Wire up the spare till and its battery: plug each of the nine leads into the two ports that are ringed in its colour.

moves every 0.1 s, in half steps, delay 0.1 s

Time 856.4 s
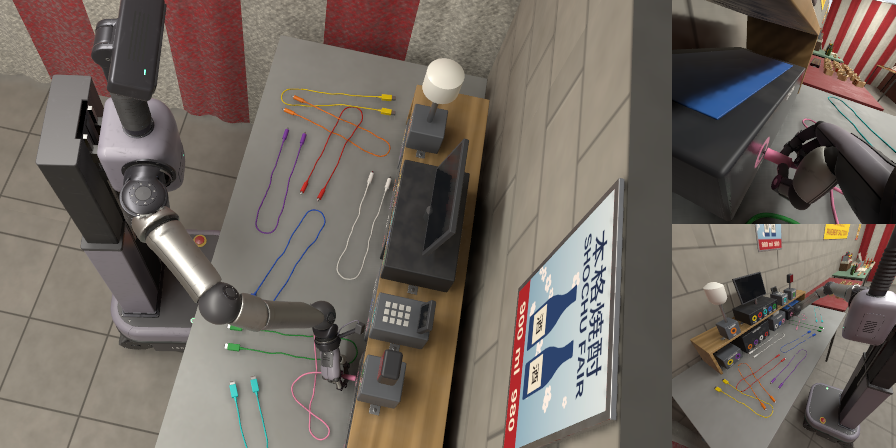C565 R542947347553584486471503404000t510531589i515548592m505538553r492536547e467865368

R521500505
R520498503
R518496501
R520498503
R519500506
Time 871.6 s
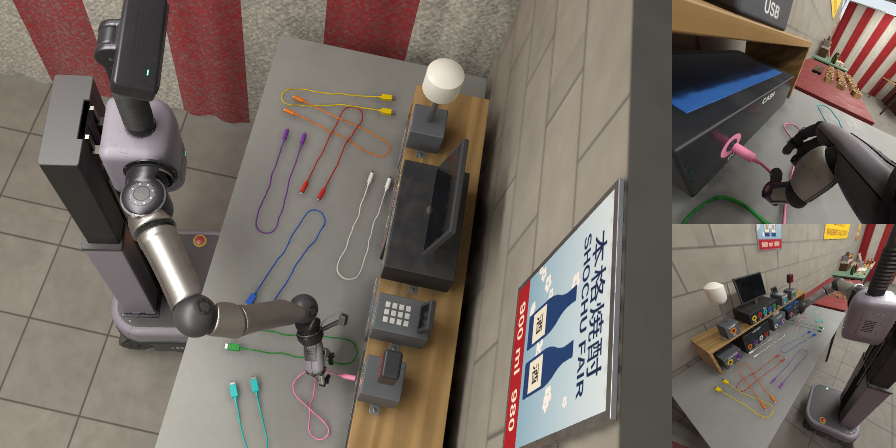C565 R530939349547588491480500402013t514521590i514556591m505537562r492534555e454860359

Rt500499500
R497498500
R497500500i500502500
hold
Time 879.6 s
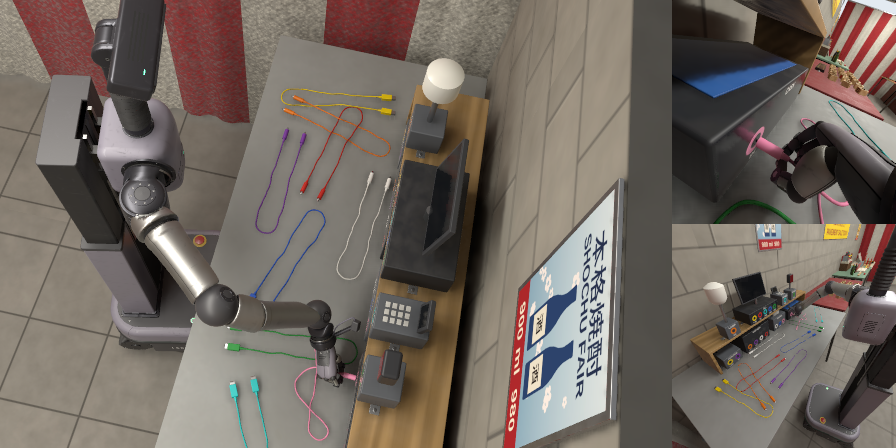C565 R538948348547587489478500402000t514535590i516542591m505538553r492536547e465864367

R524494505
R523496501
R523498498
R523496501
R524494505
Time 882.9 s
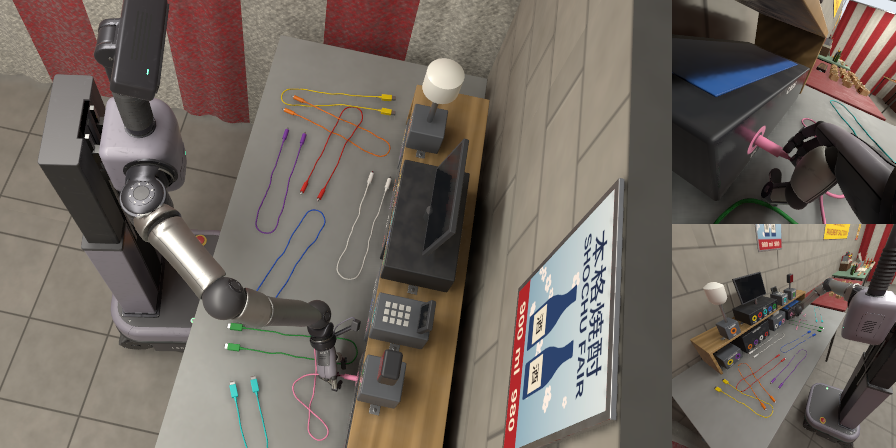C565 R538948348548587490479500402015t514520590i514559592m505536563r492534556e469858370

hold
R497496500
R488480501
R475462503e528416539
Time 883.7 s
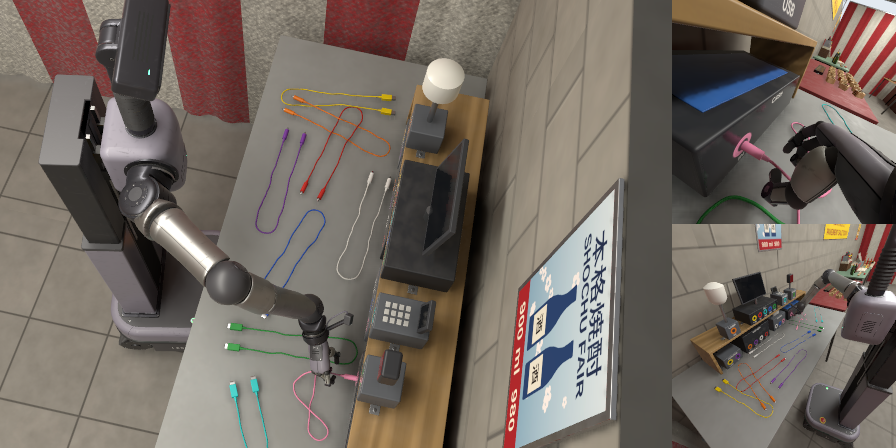C565 R530937350548587490480500402016t514520590i514559592m505537563r492534556e468840371

R419420539500454500500
R444444563500418500500
R471468578500388500500
R489486587500370500500
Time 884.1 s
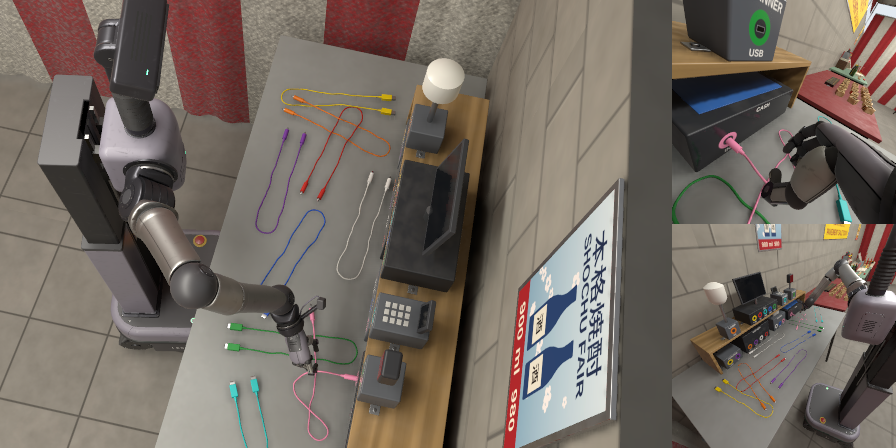C565 R520926357549587506513499401016t514520590i514559592m505537563r492534556e452830364

R499496587500362503500
R504504586500360503500
R505522575498360501500
R505540561498362501500
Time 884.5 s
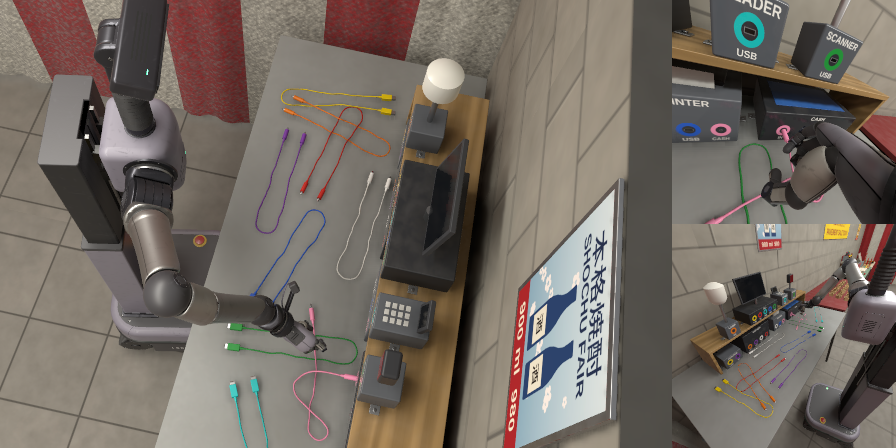C565 R521926372532587537577500436016t514520590i514559592m505537563r492534556e441832359

R504548539498384501500
R502544523498408501500
R501538512497430500500e498584487
R501534509497442500500e520560497
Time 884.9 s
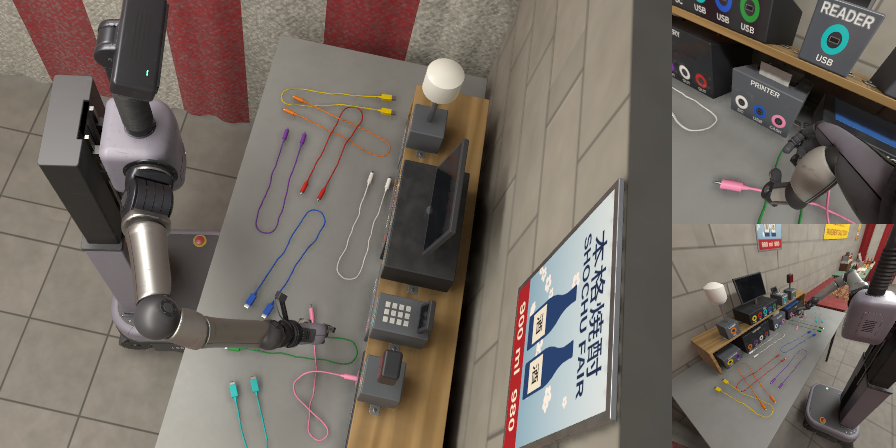C565 R521933378508587548599500483016t514520590i514559592m505537563r492534556e437846354

R503534510500446500500e539540506
R503542518502452499500e554530513
R505546524502458499500e559526516
R504536522
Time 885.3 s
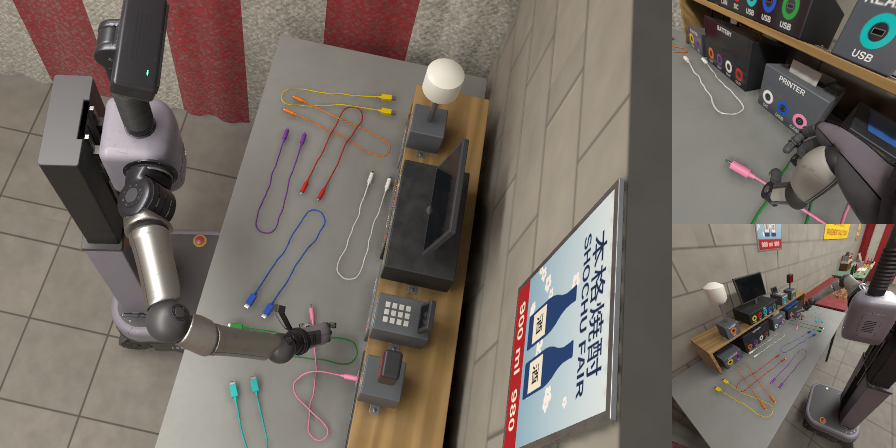C565 R520940379493588547599500514016t514520590i514559592m505537563r492534556e444855355

R502522516
hold
R498502504500498500500
hold
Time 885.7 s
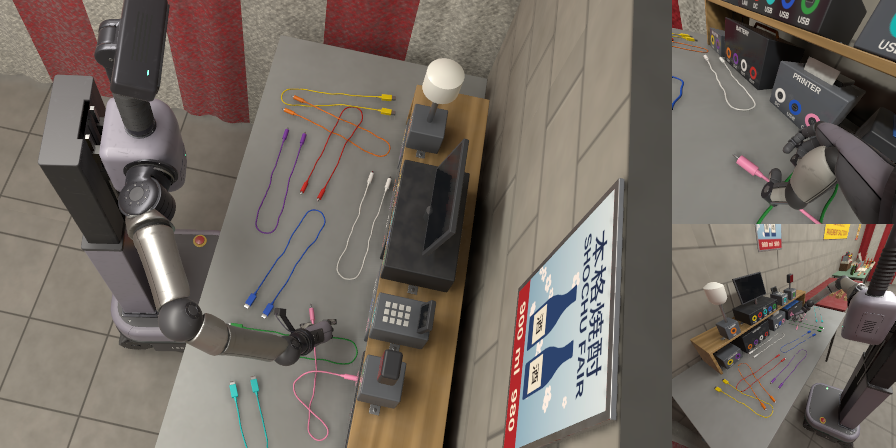C565 R521943381490588547598500520016t514520590i514559592m505537563r492534556e447856356

hold
R494518512500504500500
R491536521500510500500
R486554532500512500500
R487560537500512500500
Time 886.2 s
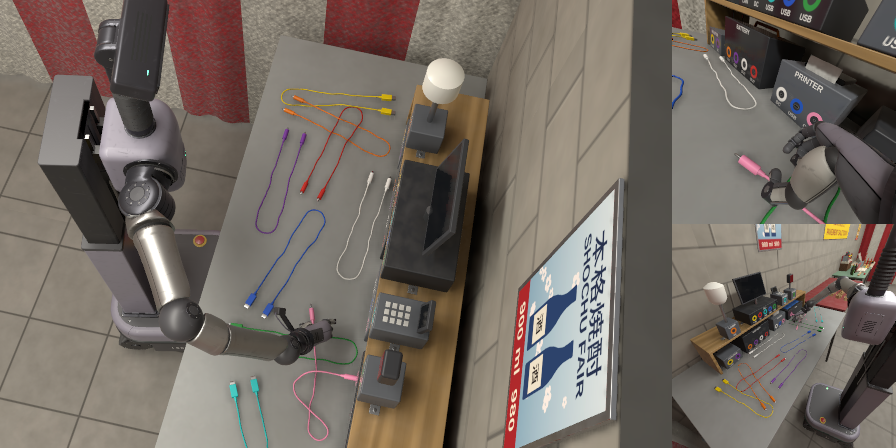C565 R520946383491588548598500518016t514520590i514559592m505537563r492534556e448858356

R489556533500510500500
R493546528
R494530519
hold
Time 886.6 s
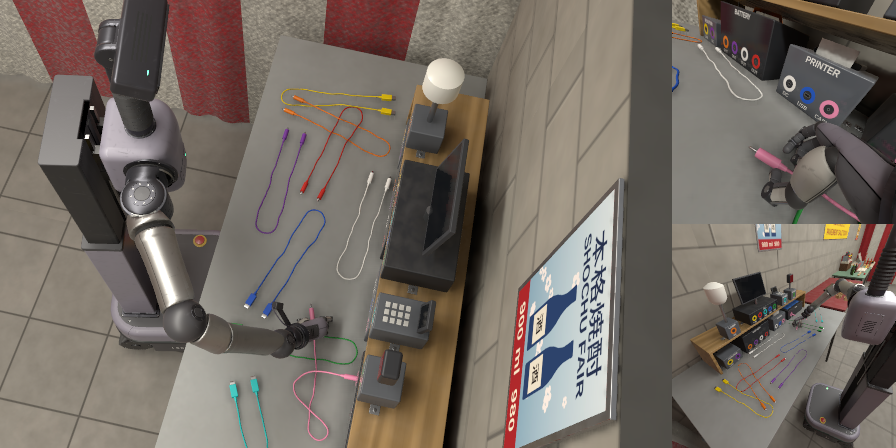C565 R519953387494588548599500513016t514520590i514559592m505537563r492534556e449862357

hold
Rt500504500i500496500m501500500
Rt500505500i500495500
hold
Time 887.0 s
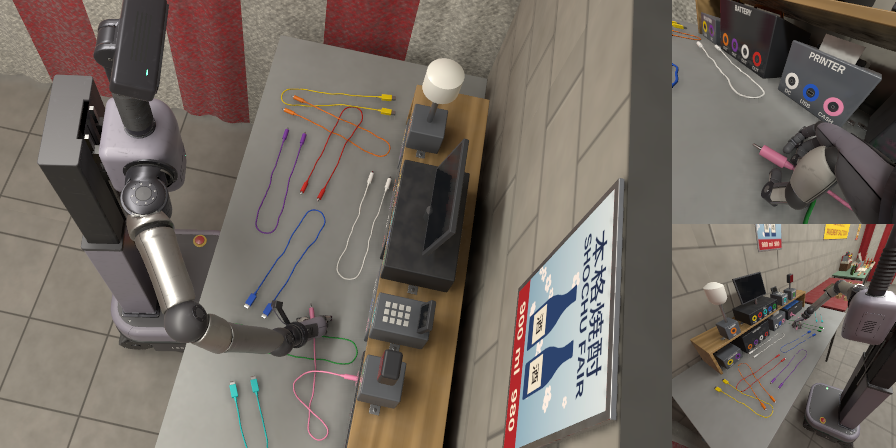C565 R519955388494588548599500513015t514520590i514558591m505537563r492534555e449863357

Ri501495500
Ri501495500
Rt500502500
Rt499502500i500496500
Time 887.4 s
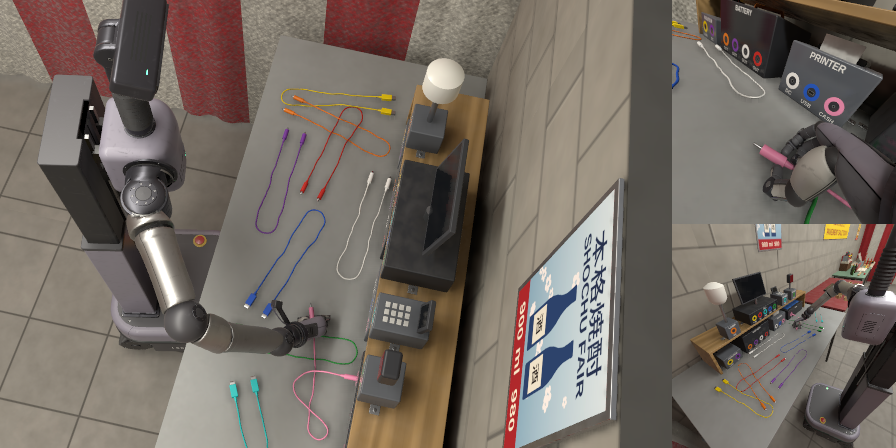C565 R519955388494588548599500513008t515524590i515552591m506537563r492534555e449863357

Rt499503501i500496501
Rt499503501i500496501
Rt499501500i500498500
R498504501t500506498i501494497m500500498r500500498
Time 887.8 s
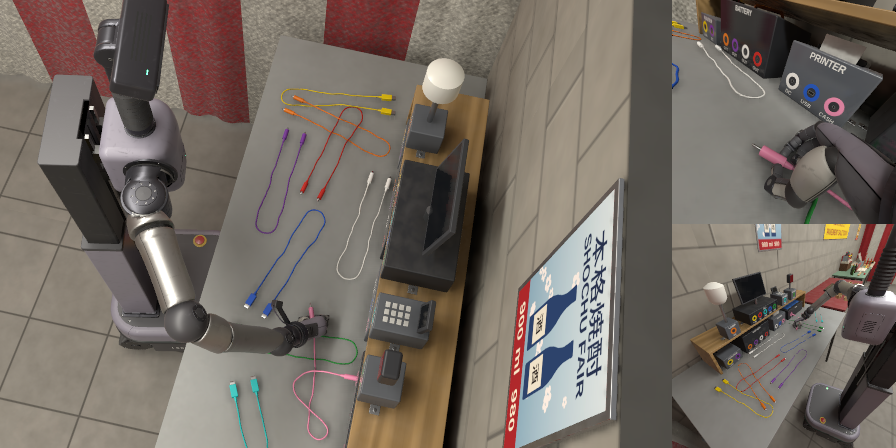C565 R519955388494588548599500513004t515526591i515549592m506537563r492534555e449863357

Rt501510495i502491494m500500497
Rt501511495i502490494r500500497
Ri502491495m500500497
Rm500500497r500500498
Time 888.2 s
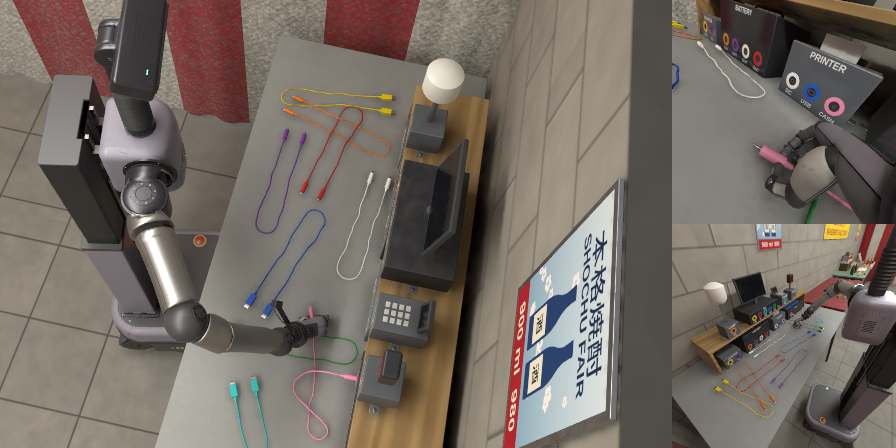C565 R519955388494587548599500513002t515527590i516547591m506537560r492534554e449863357

Rr500500498
Rm500500497r500500498
hold
Rm500500498r500500498
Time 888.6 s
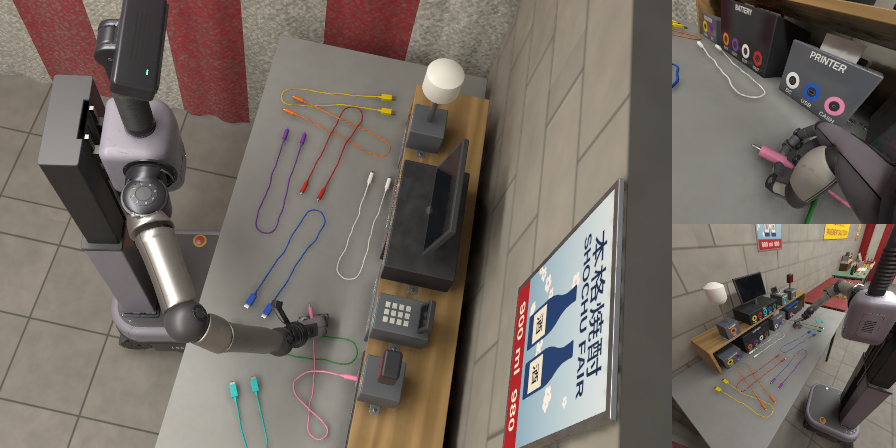C565 R519955388494587548599500513002t515528589i517547591m506537556r492534551e449863357

R498498501t500511496i500489494m500500498r500500498
R498480501t501512495i501488493m500500498
R500460500500502500500m500500498r500501498
R500440500500514500500t501511495i499490494m500501498
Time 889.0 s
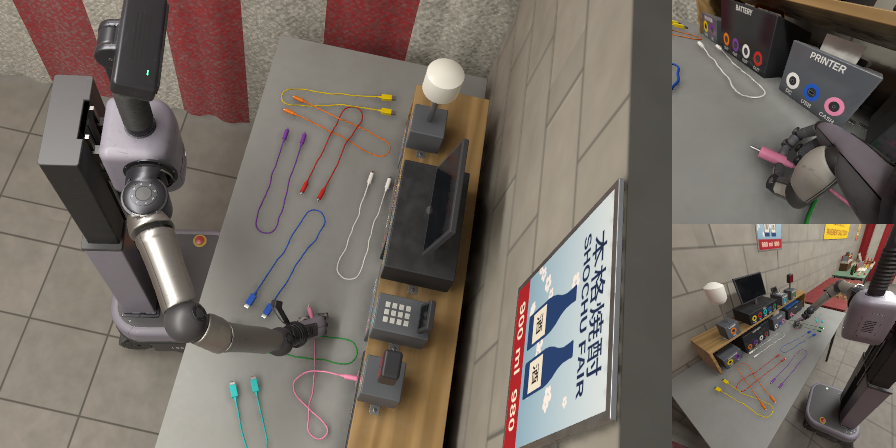C565 R519954388494588548599500513002t514528590i517547591m506537554r492534549e449863357

R497432500500532500500t501507497i501493497
R497444502500560500500t501505498i500495497r500501499
R495460504500584500500i496495497
R495474504500602500500t502506497i500494496r500501499
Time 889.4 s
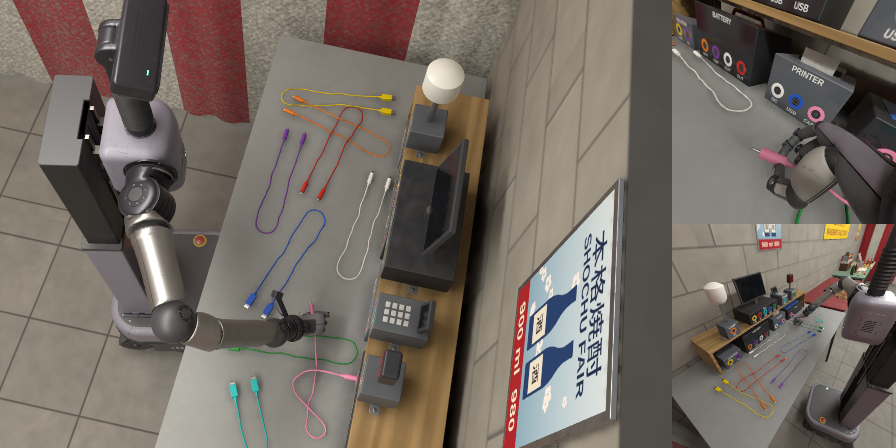C565 R519945388503588548600500494003t514527590i516548592m506538552r492535547e443857355

R495480504498610501500t501508497i501492496
R495484504498614501500t502509496i502491495
R495484504497616502500t501510495i501490494
R495484504496616501500t502512495i502489494
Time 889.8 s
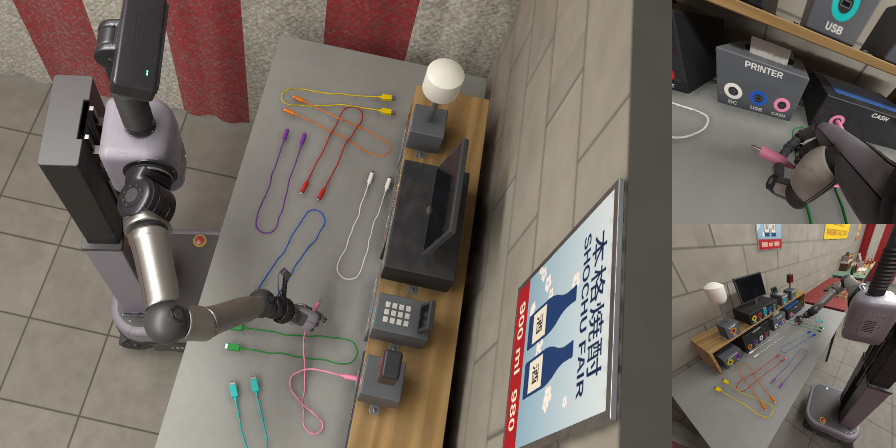C565 R519942388531588536575501434003t515528590i516547592m506538552r492536546e443854355

R496484505496616501500t502513494i502488493
R498484507497616500500
R500486507498616501500
R515494504498612501500e608512577
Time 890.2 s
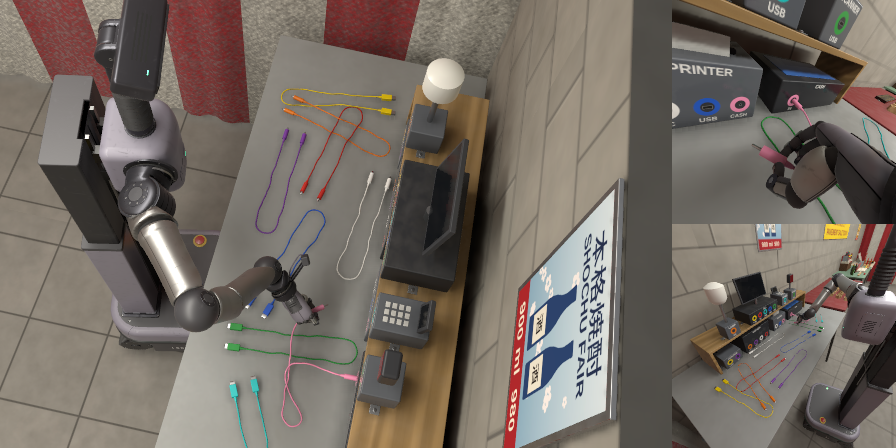C565 R520940388545588515529501404002t515528590i515547592m506538552r492536546e455852360

R534504502497604502500e599526579
R554520500498578501500e581530574
R569534497498548501500
R572538494
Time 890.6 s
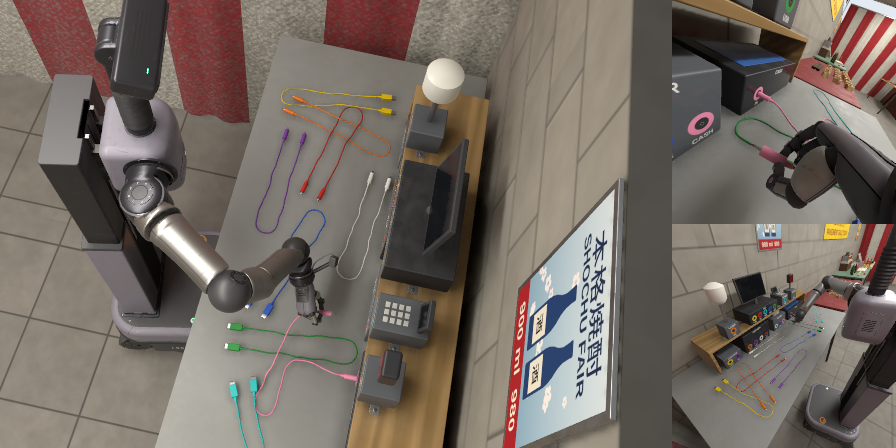C565 R525941386545589490478500402002t515528590i515547592m506538552r492536546e471855371

R569534492500508500500t501510496i502490494
R547524493t502512495i503488493
Rt502512494
Rt502510495i502489493
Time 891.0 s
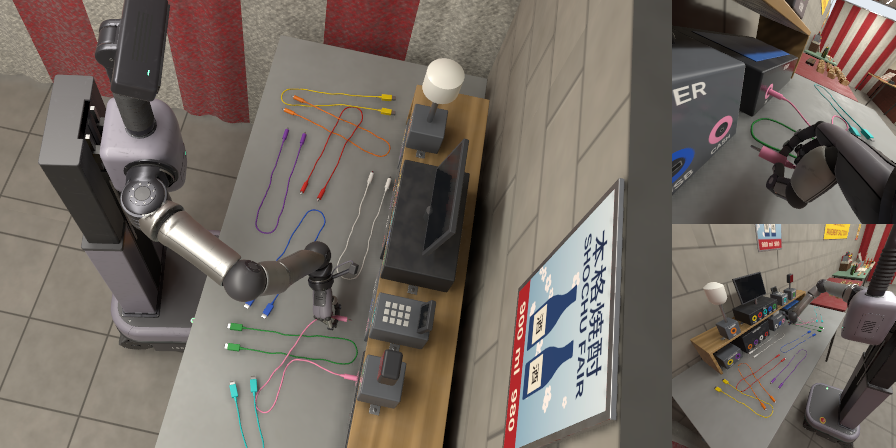C565 R535947385544589487472500404002t514528590i516547592m506538552r492536546e478859379

Rt501506497i501493496
Rt501505498i501494497
hold
R501498502
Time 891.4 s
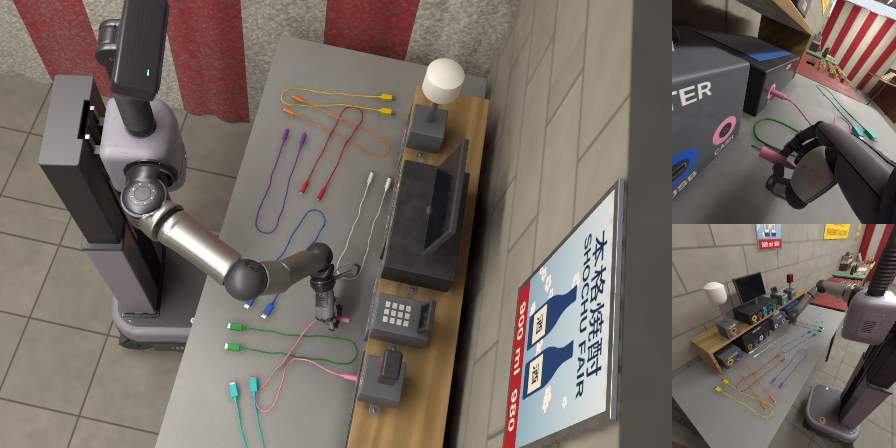C565 R536947385544589487472500404003t514527590i515547592m506538552r492536546e479860380

R518496497502498499500
R536496491502494499500
R549496489
R549496489499494498500
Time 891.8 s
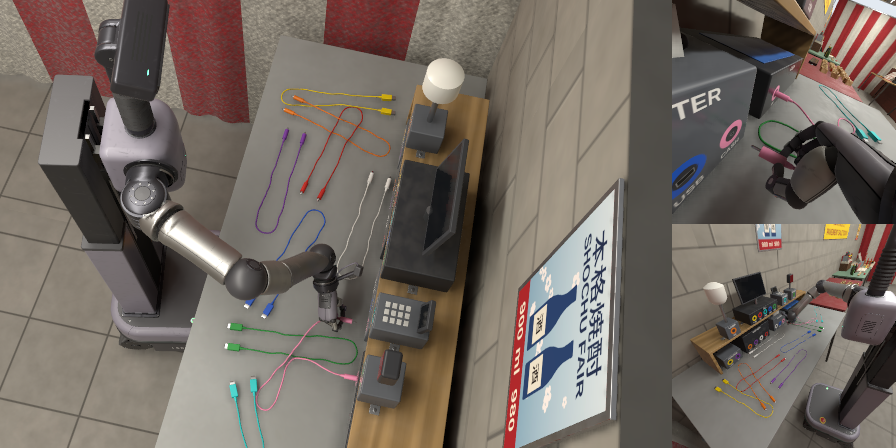C565 R539947384545589488474500404003t514527590i515547592m506538552r492536546e479860380

R540498493
R528498497
R516498501
hold
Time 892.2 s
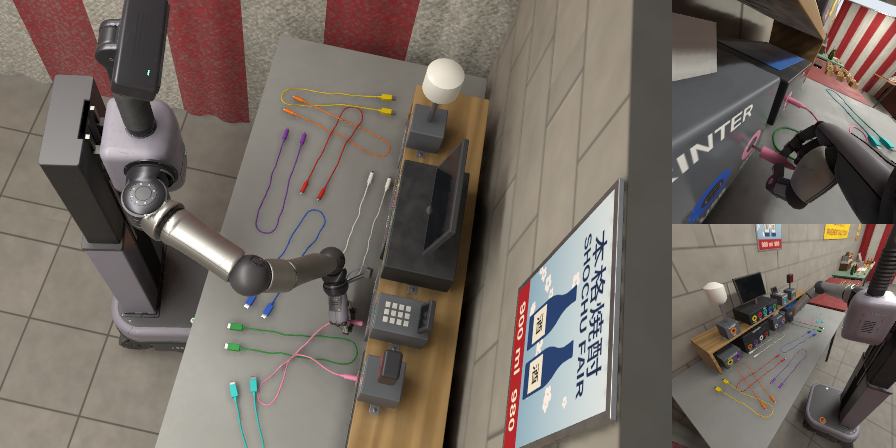C565 R545947382545589489475500403003t514527590i515547592m506538552r492536546e481861383

Rt502507498i502493496
Rt502508497i502492495
R506498501t502510496i502491494
Rt502511496i501490494
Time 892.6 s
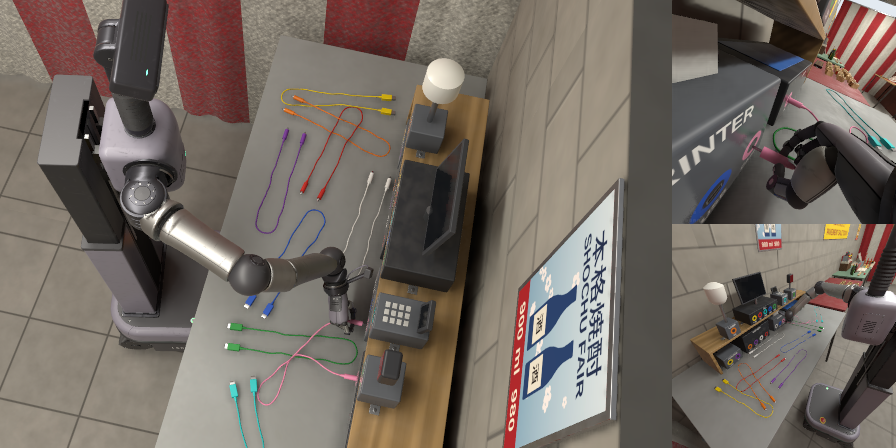C565 R545947382545588489475500403003t514527590i517547591m506538552r492536546e481861383

R504498502t503513494i501488493
R492498503
R480498507
R479496505t502510496i501489494
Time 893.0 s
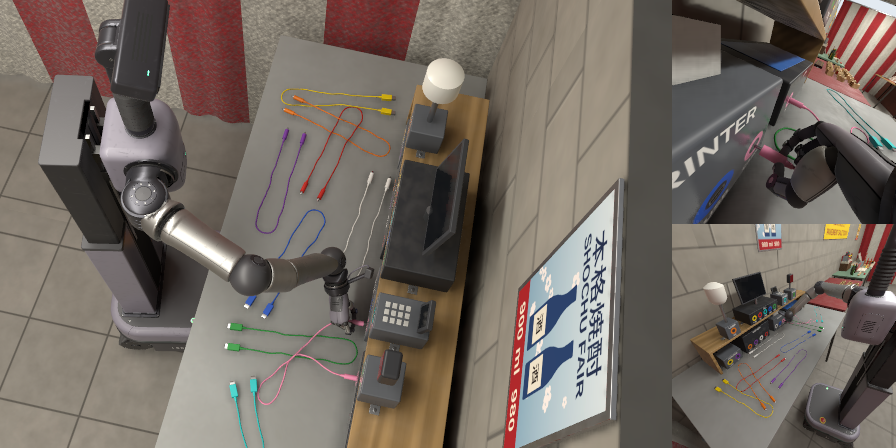C565 R545947382546588489475500403002t515528590i517547591m506538552r492536546e481861383

Rt501506497i500493496
Rt501505498i500494497
hold
hold
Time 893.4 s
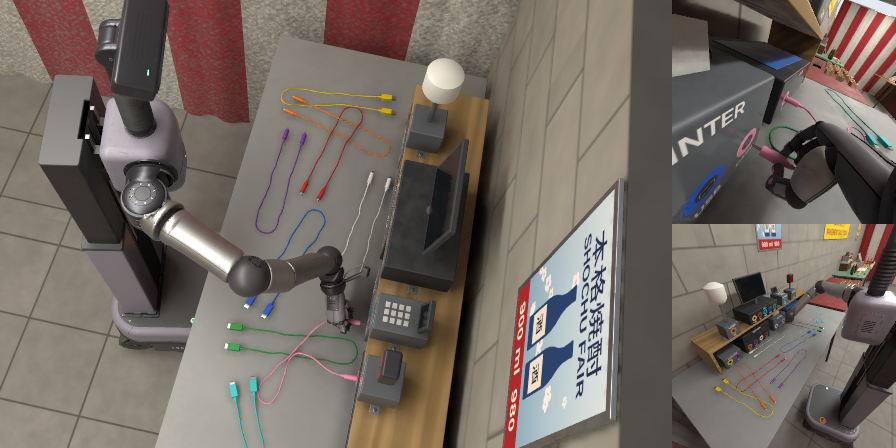C565 R543947383545588489475500403003t515527590i515547591m506538552r492536546e480861382

R504500499501498494500
R509500499499496488500
R513500498
R514500499
hold
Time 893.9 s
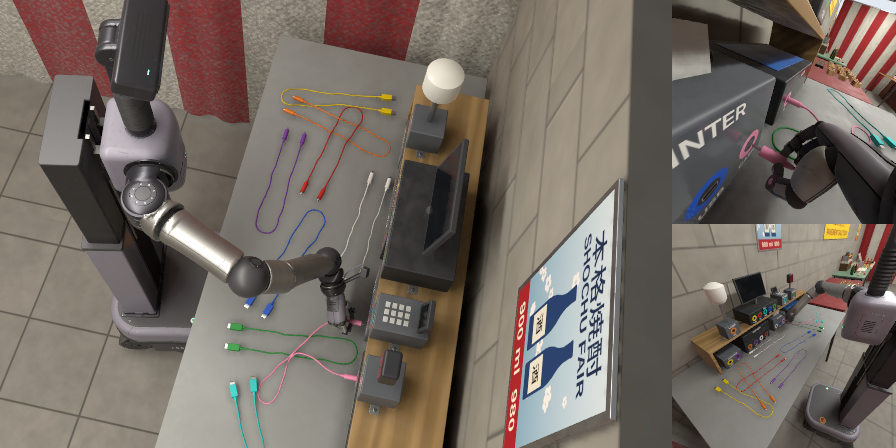C565 R544947382549586489477501403003t515527590i515547591m506538552r492536546e480861382

R506498501
hold
hold
R507498502t501508497i501493496r500500501
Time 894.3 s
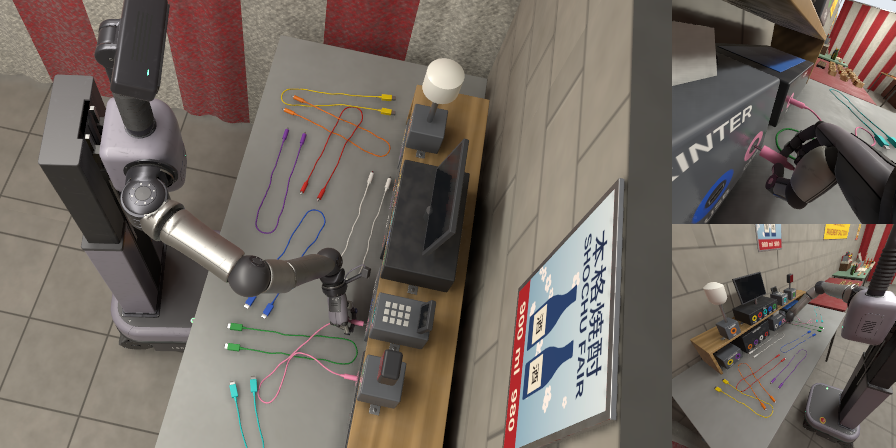C565 R546947382550586489477501403003t514527590i515547591m506538552r492536546e480861382

R512498503t502512494i503489493m500500501
R516498505t503518491i504484489
R518498507t503520488i504482486
R516498508t504522486i505480484
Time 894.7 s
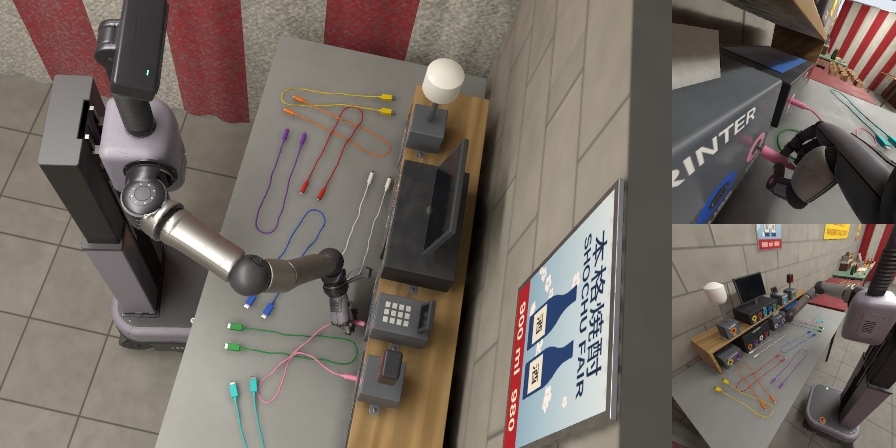C565 R547947382550586489477501403002t514528590i515547591m506538553r492536547e481862384

R514498509t505524485i506478482
R514498512t505525482i506476479m500500499
R514498512t505525483r500500499
hold
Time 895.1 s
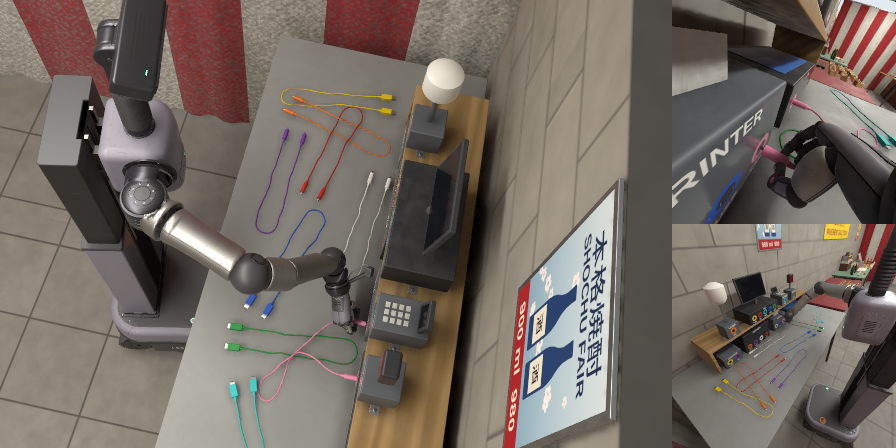C565 R548947383550586489477501403001t514529589i515548591m506538553r492536547e482862384

hold
hold
hold
R516500501
R516498495
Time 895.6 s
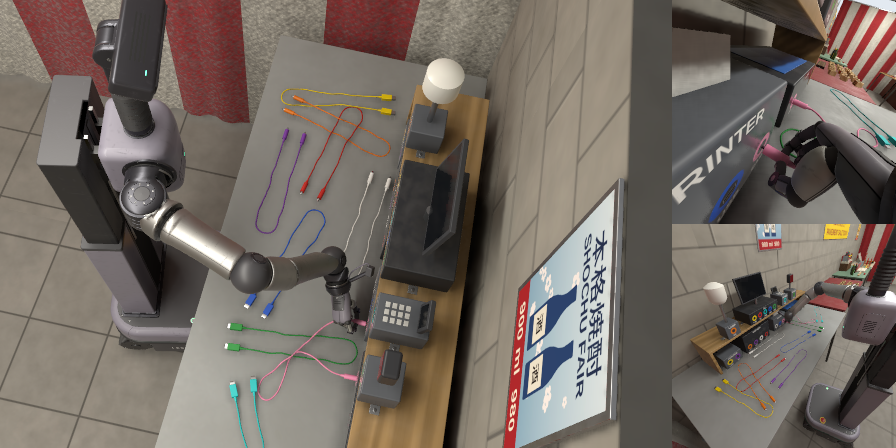C565 R548947383550586489476501403000t514531589i515549591m506538552r492536546e482862385

R518496497
R517496500
Rt505525482
R510500500
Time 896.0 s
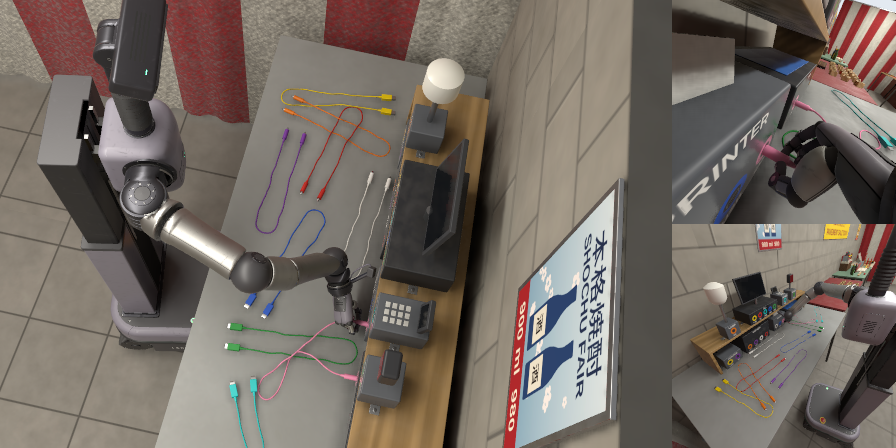C565 R549947383550586489477501403000t514531589i515549591m506538552r492536546e482862385

R508504497
R508504494
R508504497
R508502501
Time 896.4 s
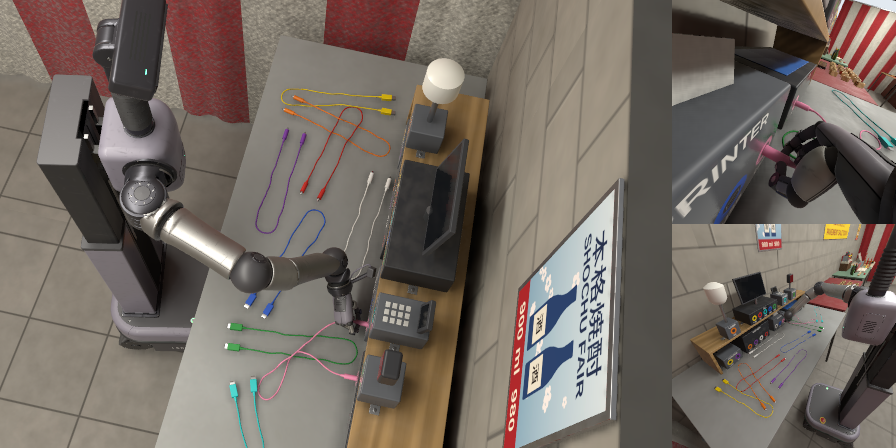C565 R549947382550586489477501403000t513531589i515549591m506538552r492536546e482862385

hold
hold
hold
R501500502
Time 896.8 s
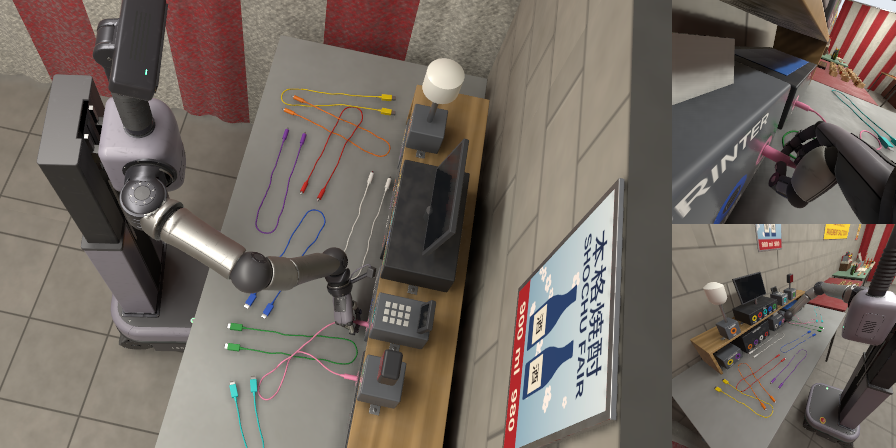C565 R549947382550586489477501403000t513531589i515549591m506538552r492536546e482862385

R494500502
hold
R494500502500500500500
hold
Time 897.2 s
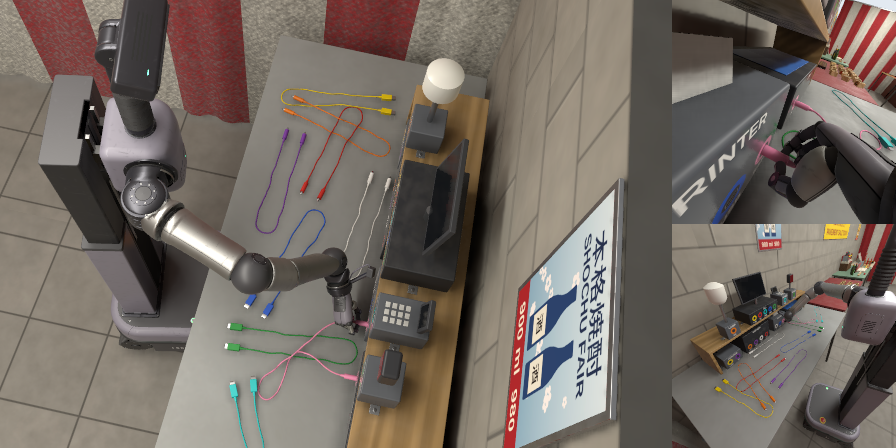C565 R549947382550586489477501403000t514531589i515549591m506538552r492536546e482862384

Rt505524483i506475480
Rt504520486i505477484r500501500
Rt504522484i506476482
Rt504523483i506476481
Rt503517490i504482488m500499502r500499502
Rt501503498i501497497m500498506r500499504
Rt500492502i499509500m500499506r500498507
Rt499489502i498511500m500499507r500499506
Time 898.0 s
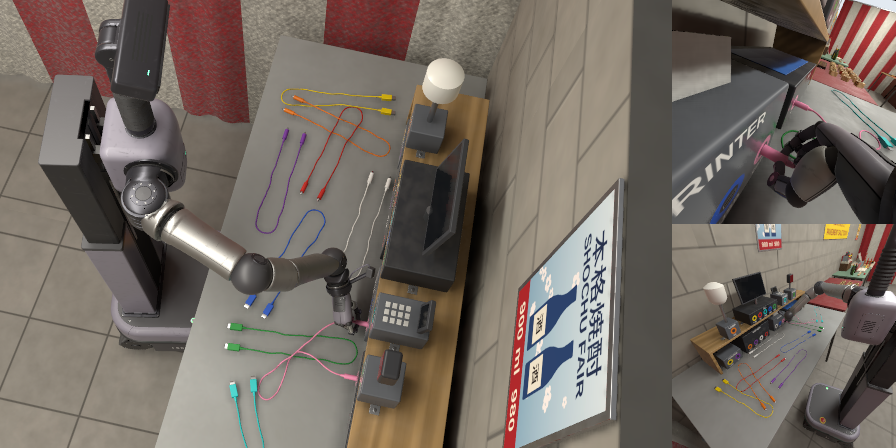C565 R548947382550586489477501403001t515529590i515549591m506536556r492536549e482862384

Rt499489502i498511500m500500505
Rt499494500i499505500r500499504
Rt500499499i500501500
R498496501i500499500m499501502r500499503
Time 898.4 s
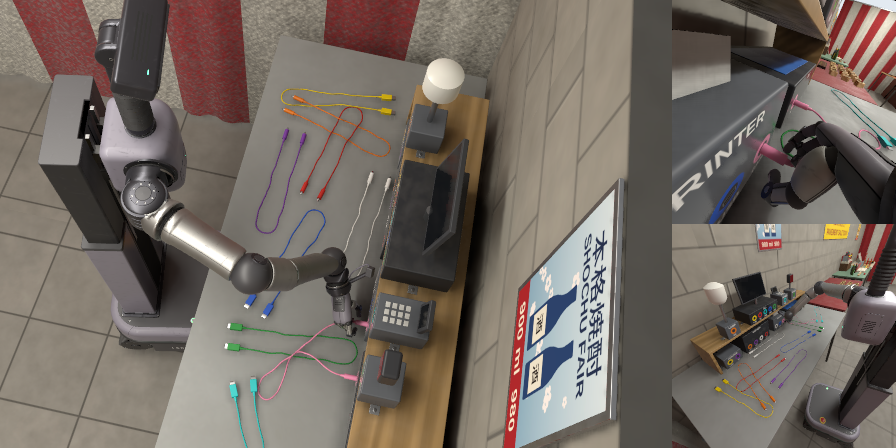C565 R548947383550586489477501403017t514519592i514560591m506536561r492534554e482862384

R487480502t500501499m499501502
R470458507t500501500i500499500m499501502e479472468
R442434512m500500501
R417418518r500500499
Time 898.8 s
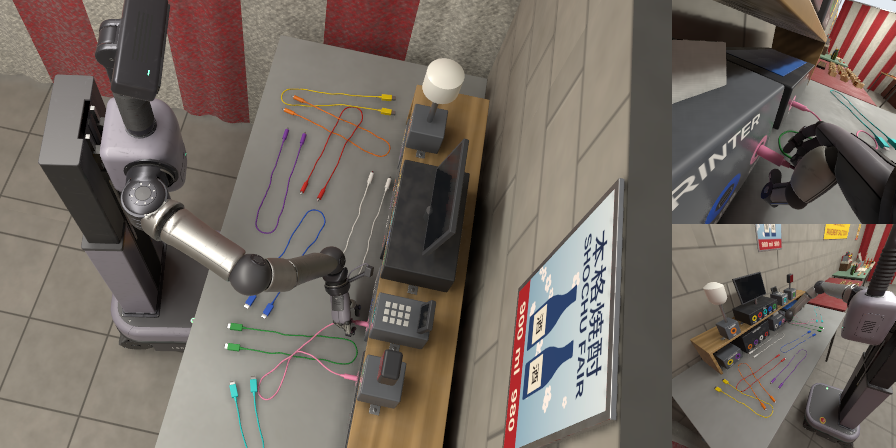C565 R546944383550586489477501403016t514520591i514559591m505537563r492533557e479858380

R401408530500496500500
R403410546500488500500m500500499
R444430586500468503500
R491464620498448504500
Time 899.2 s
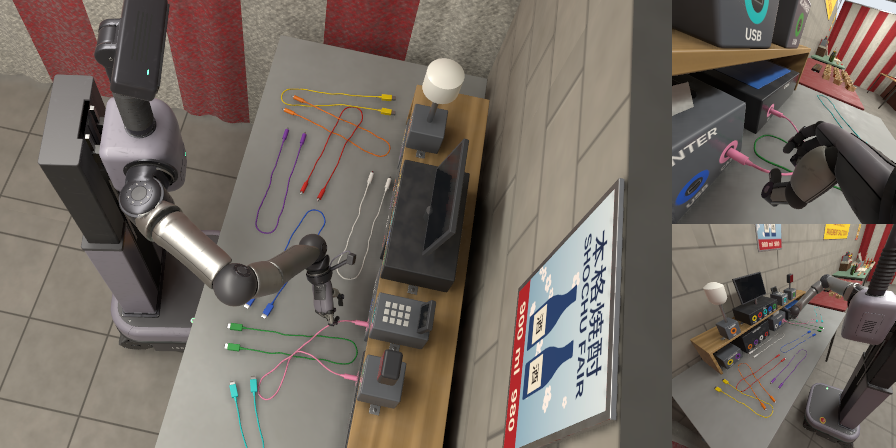C565 R532930388551586491480501402015t514520591i514559591m505537563r492533556e472850372

R528518633498432504500e539506543
R543566627499426506500
R536590597499440506500
R526586566500458503500
